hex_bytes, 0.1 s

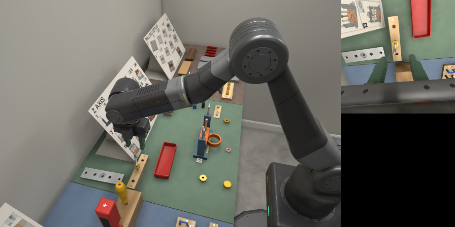R -137 623 527, 0 100 0, 96 0 -27, 42. Base. Camera 811, -1 67 74, 100 2 0

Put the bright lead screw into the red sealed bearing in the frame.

7F47F481D8008008009E9800800800
